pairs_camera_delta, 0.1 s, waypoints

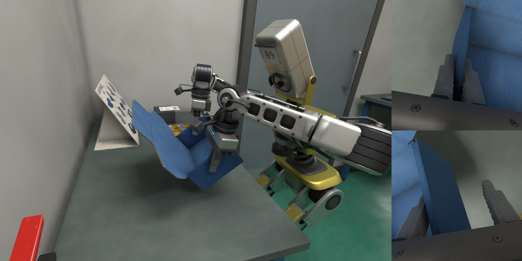R 0 -6 841, -12 94 32, 6 -32 95, 64. L 46 102 631, -22 88 43, -24 -47 85, 9. Base. Camera 1269, 3 -92 -39

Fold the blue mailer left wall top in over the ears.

R: position x=-1 y=+0 z=+4 rotation rx=-0.6 ry=+1.6 rz=+0.4 | L: position x=+0 y=-1 z=+2 rotation rx=+1.1 ry=+0.5 rz=+0.8 grip=-1 | base forward=+0 left=+0 turn_left=+0.0
